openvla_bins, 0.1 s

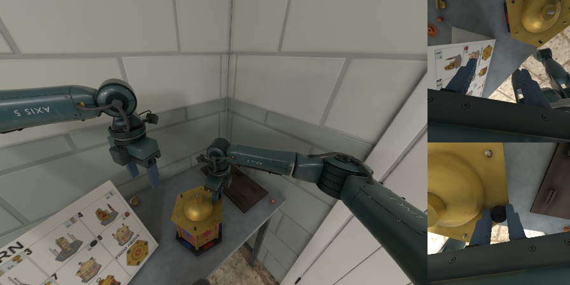R 14 200 558, -1 85 53, 47 -46 75, 23. L -183 92 391, -1 85 53, 89 25 -39, 68. Base. Camera 618, 0 -85 -53

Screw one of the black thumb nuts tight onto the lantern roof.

128 128 128 126 165 149 30 128 128 128 128 128 128 158 128 128 128
